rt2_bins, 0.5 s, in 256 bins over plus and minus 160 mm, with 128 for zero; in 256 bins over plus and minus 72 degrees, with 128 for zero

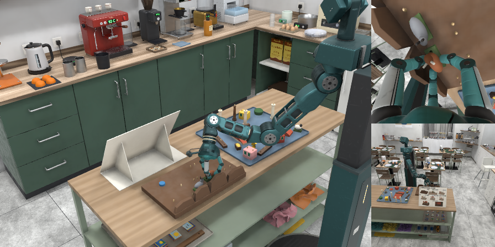R 352 401 86, -10 2 -99, 49 -87 -6, 28, tips 0 -21 151, 21 12 152, -19 11 152. Base. Camera -636 1324 1111, 68 -54 -49, -64 -77 -4

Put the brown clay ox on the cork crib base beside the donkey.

0 128 128 123 129 128 127 231 128 128 128 128 128 128 128 129 128 128 128 128
